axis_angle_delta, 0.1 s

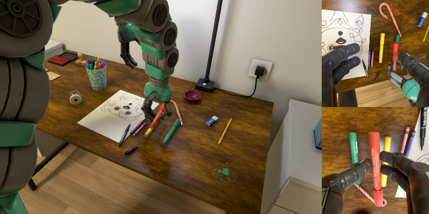R 599 -26 86, -1 4 -100, -41 91 4, 8, tips 0 -12 144, 12 13 146, -12 13 145. L 670 146 211, 14 -32 -94, 30 -89 35, 57, tips 0 43 146, 12 -31 147, -12 -31 147. Camera 184 -455 598, 56 56 -61, 72 -70 2

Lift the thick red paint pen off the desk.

right position: 0.1 2.0 2.5; rotation: 0.88 0.48 0.00 5.7; gripper: 0.0; thumb: 0.0 2.7 -1.6; index: 0.0 -2.4 -1.1; middle: 0.0 -2.3 -1.1
left position: -1.1 -4.1 -1.2; rotation: -0.76 -0.14 0.64 7.0; gripper: 4.3; thumb: 0.0 -1.0 0.0; index: 0.0 0.6 0.0; middle: 0.0 0.6 0.0
